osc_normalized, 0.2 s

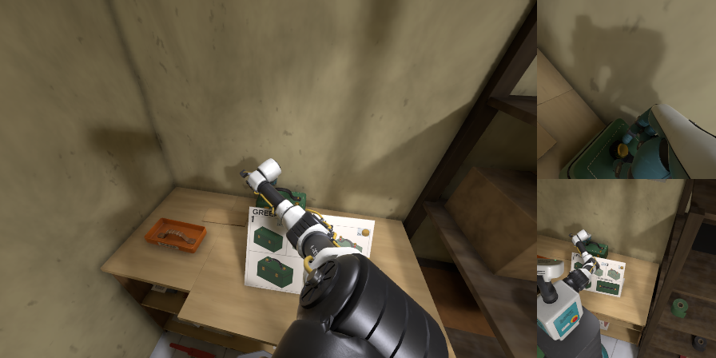R 476 -662 945, -1 0 -100, 61 -79 0, 14, tips 14 26 124, 15 67 125, 6 44 67, -10 41 60, -21 39 55. Base. Head -54 37. Camera 42 -77 1568, 46 -65 -60, -81 -58 0

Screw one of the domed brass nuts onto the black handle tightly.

[-0.002, 0.002, -0.001, -0.004, 0.002, 0.458, 0.70, 0.000, 0.000, 0.000, 0.002, 0.007, 0.001, 0.000, -0.010, 0.020, 0.000, -0.007, 0.026, 0.000, 0.000, 0.000, 0.000, 0.000, 0.000, 0.000, 0.000]
